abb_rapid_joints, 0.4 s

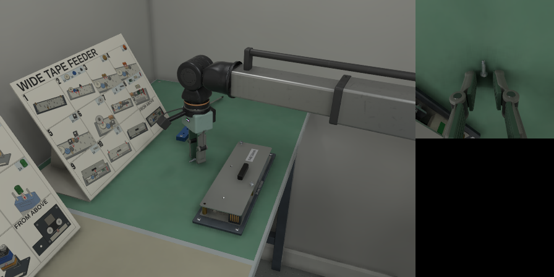R joints 8 90 202 203 0 -90 -61, 906 -124 16, 0 0 -100, 80 -60 0, 22. Torso joints 580. Base. Camera 578 673 561, 30 -81 -50, -94 -35 0
MoveAbsJ [8.3,89.5,202.1,203.0,0.2,-89.6,-61.3], vmax, fine, tool0;
g_MoveTo 21.9;
Set_torso [580.4];
Set_base [0.0,0.0,0.0];

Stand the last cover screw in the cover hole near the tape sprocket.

g_MoveTo 0.0;
